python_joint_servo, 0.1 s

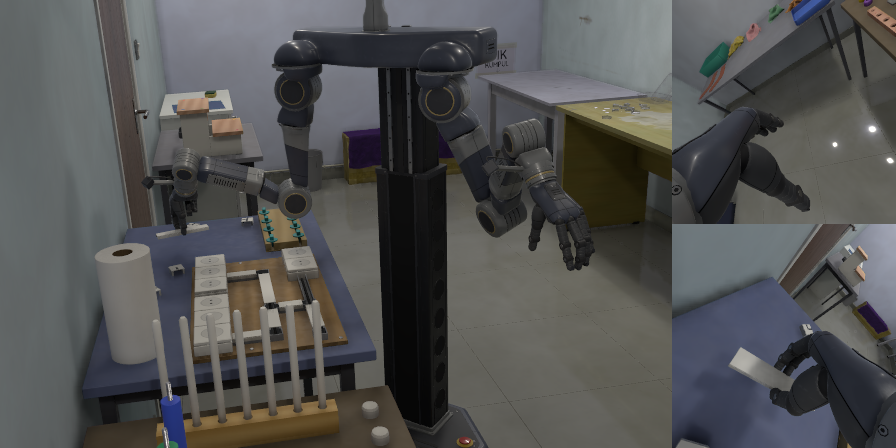R joints 70 11 -23 100 -32 -98 67, 229 -549 85, 0 1 -100, -54 -84 0, 23, tips 15 26 125, 24 64 126, 7 64 126, -10 42 56, -22 42 51. L joints 105 28 -49 120 16 -99 16, 268 537 216, 0 0 -100, -50 -87 0, 96, tips 15 12 123, 21 -106 124, 4 -106 125, -13 -107 122, -28 -104 102. Torso joints 652. Base. Camera 1607 1015 772, -76 -56 -33, -58 81 -6
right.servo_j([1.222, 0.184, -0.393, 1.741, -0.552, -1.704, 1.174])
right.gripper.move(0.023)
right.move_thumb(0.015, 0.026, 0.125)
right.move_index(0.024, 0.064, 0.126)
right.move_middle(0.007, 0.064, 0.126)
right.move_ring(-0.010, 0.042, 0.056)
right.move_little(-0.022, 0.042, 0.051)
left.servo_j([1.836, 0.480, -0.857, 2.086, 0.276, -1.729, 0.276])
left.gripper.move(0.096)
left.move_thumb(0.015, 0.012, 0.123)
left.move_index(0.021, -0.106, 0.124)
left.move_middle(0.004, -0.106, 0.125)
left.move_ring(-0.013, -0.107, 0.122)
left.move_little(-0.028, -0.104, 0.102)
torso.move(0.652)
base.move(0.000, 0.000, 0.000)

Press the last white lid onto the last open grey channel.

right.servo_j([1.157, 0.068, -0.444, 1.863, -0.587, -1.693, 1.134])
right.gripper.move(0.008)
right.move_thumb(0.017, 0.046, 0.119)
right.move_index(0.023, 0.053, 0.123)
right.move_middle(0.006, 0.055, 0.122)
right.move_ring(-0.011, 0.043, 0.056)
right.move_little(-0.021, 0.041, 0.051)
